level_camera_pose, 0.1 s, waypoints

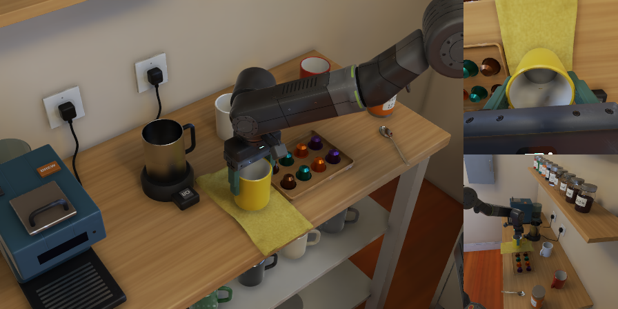R 37 843 849, 0 100 0, -80 0 -60, 79. Camera 1774, 0 67 74, 100 1 0
R509711462500600500420500440079

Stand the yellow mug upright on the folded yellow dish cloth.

R509713462500600500420500440069
